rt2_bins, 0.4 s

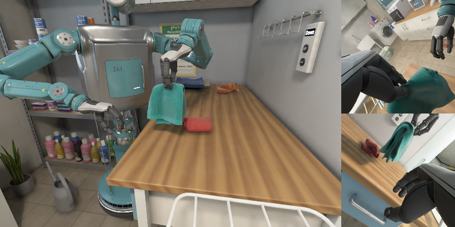R 431 -174 884, 33 28 -90, 68 59 44, 35, tips 15 22 125, 21 72 125, 4 72 125. L 532 1 1043, 4 -13 -99, -33 93 -14, 2, tips 17 -35 125, 22 -53 126, 3 -51 126. Base. Camera 1028 -331 1163, -77 53 -36, 57 82 -2

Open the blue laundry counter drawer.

0 121 131 91 157 94 110 161 128 128 128 128 128 128 128 128 128 128 128 128 128 128 128 255 128 128 128 128 128 128 128 128 128 128 128 128
